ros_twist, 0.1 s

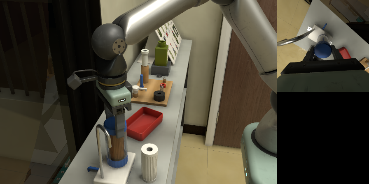R 508 232 146, 0 0 -100, 64 -77 0, 57. Camera 317 754 559, 21 -84 -49, -97 -23 -1

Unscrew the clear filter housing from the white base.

twist: {linear: {x: 0.000, y: 0.000, z: 0.000}, angular: {x: 0.00, y: 0.00, z: -0.03}}
gripper: {position: 0.068}
